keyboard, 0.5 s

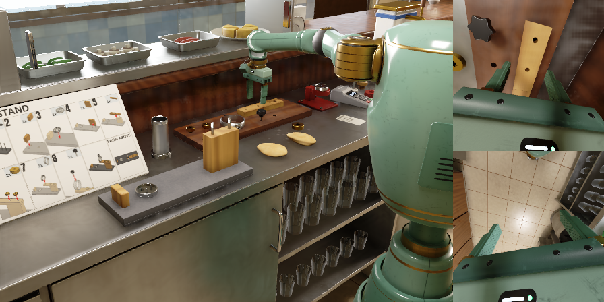R 955 374 1331, 0 100 0, -92 0 39, 110. L 117 580 1671, 0 100 0, -62 0 78, 65. Base. Camera 1557, 0 43 90, 100 -1 0

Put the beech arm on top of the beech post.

L> f11
